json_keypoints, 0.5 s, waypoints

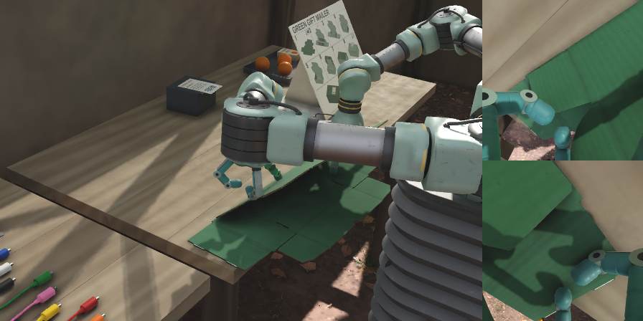R 469 -267 767, -1 6 -100, 22 -97 -6, 84, tips 0 -111 126, 17 9 108, -16 10 108. L 518 141 835, 2 11 -99, -14 -98 -12, 86, tips 0 116 123, 16 -9 108, -16 -10 108. Base. Camera -67 1107 1539, 46 -75 -48, -84 -55 5
{"right": {"points": [469.8, -273.6, 886.7, 457.4, -216.4, 769.8, 480.3, -317.5, 764.0], "thumb": [0.0, -111.2, 126.1], "index": [16.8, 9.5, 107.9], "middle": [-16.4, 10.2, 107.8]}, "left": {"points": [515.0, 127.8, 954.3, 510.6, 89.0, 829.0, 525.2, 193.7, 841.2], "thumb": [0.0, 115.9, 123.4], "index": [16.3, -9.5, 108.1], "middle": [-16.2, -9.7, 108.4]}, "base": [0.0, 0.0, 0.000]}

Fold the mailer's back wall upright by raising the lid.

{"right": {"points": [468.9, -271.8, 879.6, 457.7, -221.4, 760.4, 479.0, -318.7, 758.9], "thumb": [0.0, -105.3, 130.5], "index": [16.7, 9.5, 108.0], "middle": [-16.1, 10.0, 108.1]}, "left": {"points": [499.8, 122.0, 939.0, 497.6, 91.4, 811.9, 504.3, 193.5, 829.6], "thumb": [0.0, 111.3, 126.3], "index": [16.4, -9.7, 108.3], "middle": [-16.6, -9.4, 108.2]}, "base": [-0.1, 0.1, 0.000]}
